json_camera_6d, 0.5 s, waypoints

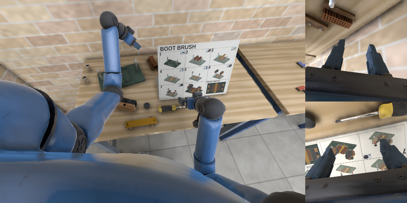R 193 -10 636, -4 -16 99, -100 6 -3, 94. L -102 -344 734, 39 1 92, -66 -70 28, 46. Base. Head 17 59. Camera 635, 0 -51 -86
{"right": {"position": [0.193, -0.010, 0.636], "rotation": [0.052, 0.986, 0.160, -0.998, 0.057, -0.031], "gripper": 0.094}, "left": {"position": [-0.102, -0.344, 0.734], "rotation": [-0.644, 0.718, 0.263, -0.661, -0.696, 0.282], "gripper": 0.046}, "base": [0.000, 0.000, 0.000], "head": [0.292, 1.036]}

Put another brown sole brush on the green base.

{"right": {"position": [0.195, -0.010, 0.636], "rotation": [0.050, 0.986, 0.160, -0.998, 0.056, -0.033], "gripper": 0.094}, "left": {"position": [-0.101, -0.344, 0.733], "rotation": [-0.645, 0.718, 0.263, -0.661, -0.696, 0.281], "gripper": 0.046}, "base": [0.006, 0.041, -0.093], "head": [0.292, 1.036]}
